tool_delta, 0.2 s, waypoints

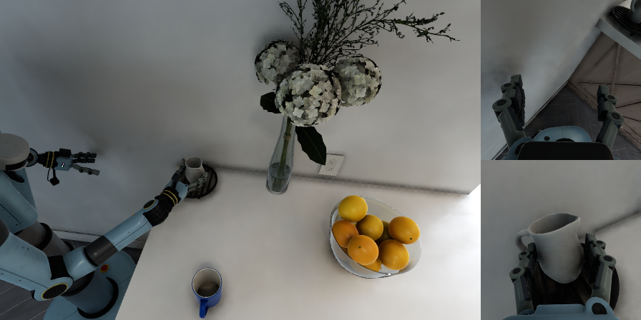R -150 748 663, 46 9 88, 86 20 -47, 73. L -572 803 732, 77 54 34, 52 -21 -83, 104. Camera 819, 2 72 70, 100 -3 0

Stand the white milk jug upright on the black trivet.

R500500500500500500511 L500500500
